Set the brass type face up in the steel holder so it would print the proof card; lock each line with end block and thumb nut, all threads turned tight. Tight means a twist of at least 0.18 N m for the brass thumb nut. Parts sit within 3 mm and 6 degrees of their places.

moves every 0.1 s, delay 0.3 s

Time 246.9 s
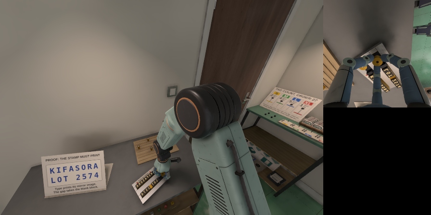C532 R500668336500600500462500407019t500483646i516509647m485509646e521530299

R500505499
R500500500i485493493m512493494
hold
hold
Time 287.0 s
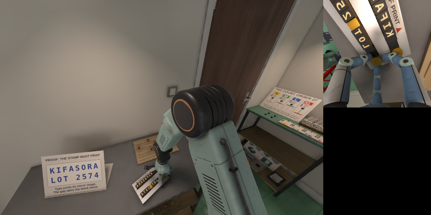C532 R500671336500600500526500596029t500477646i519511646m481511647e520531301

Rt500504500i496498500m505497500
hold
Rt500504500i496498500m505497500
Rt500499500i496498500m501500499
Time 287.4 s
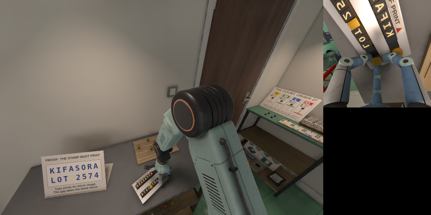C532 R500671336500600500526500597025t500479646i518510646m483510647e520532301

Rt500504498i495497498m506497497
Rt500510496i488493494m513492493
Rt500512495i486492492m516491492
hold
R500500500500505500500
R500500500500513500500
R500500500500526500500m514491492
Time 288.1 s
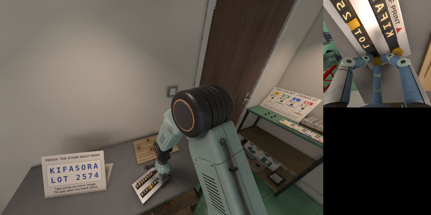C532 R500672336500600500526500597019t500482646i515508646m485509647e520532301

R500500500500541500500
R500500500500548500500
R500500500500547500500i485495492m513490492
R500500500500540500500
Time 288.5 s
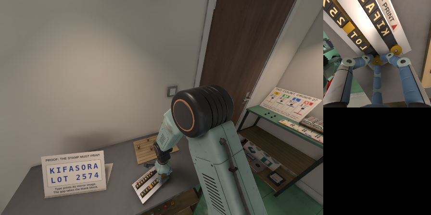C532 R500672336500600500552500586019t500482646i516507646m486509646e520532301

R500500500500533499500i484497492m511488492
R499500500500527499500t500512494i482496491m512485491
R499499500500521500500t500513494i480496490m513484490
R500499501500518500500t500514493i478495488m515482488
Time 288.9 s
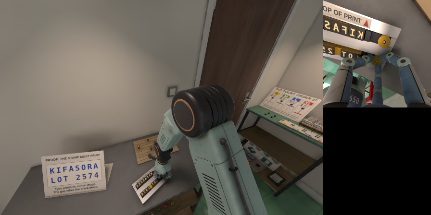C532 R500672336500600500595500532019t500482646i516506646m488511646e520532301

R500500501500516500500m514481488
R499499501501516500500i478496489
R499499501501517500500m513480489
R499499501500514500500
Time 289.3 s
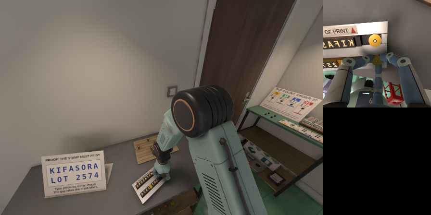C532 R500672336500600500600500507018t500482646i516506645m488511646e520532301

R500499501500507500500i478497489m512478489
hold
hold
R499498500t500511495i485495492m512485491
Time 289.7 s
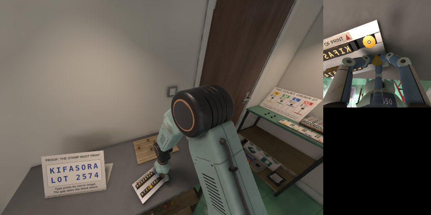C532 R500672336500600500599500487018t500482646i516506645m488512646e520532301

Rt500504499i494499498m503494498
R499497500t500499500i501500500m499500500
R499495500t500497500i502502500m497501500
R499495500t500495499i503502499m496501499
R500495500
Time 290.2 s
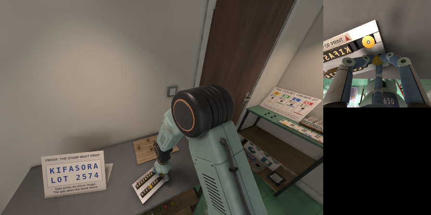C532 R500671336500600500599500486022t500480646i517507646m487514647e520531301

R500495500t500498500i502502500m495501500
R500496500i502502501m495500501
Rt500499501i502503501m496499501
Rm497498501
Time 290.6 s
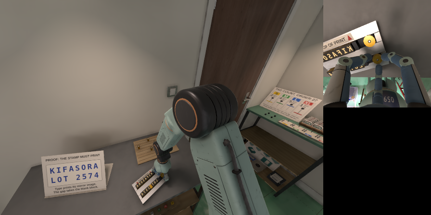C532 R500669336500600500599500486028t500476646i519509645m484514646e521530299

hold
hold
R500496500t500488500i510507500m489506500
R498491500t500480500i518511501m482510500
R494484500
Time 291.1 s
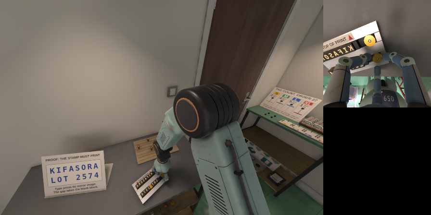C532 R500669336500600500599500486033t500475647i521512646m479512647e521530299

R490478501
R484473501t500497500
R478470501
R473470501
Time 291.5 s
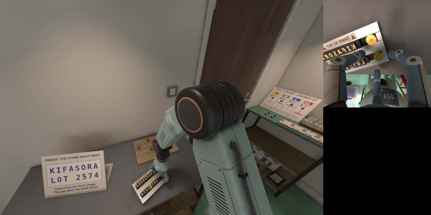C532 R498664336500600500599500486069t500457647i537521647m463521647e522527295

R469469502
R469472502
R472476502
R477482501
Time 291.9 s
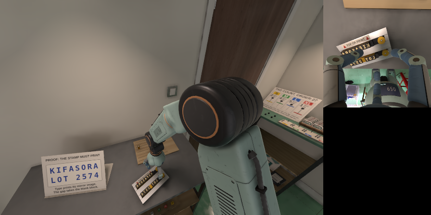C532 R488651337500600501599500486073t500455647i539522647m461522647e522523288

R484488501
R493495501
hold
R500500500
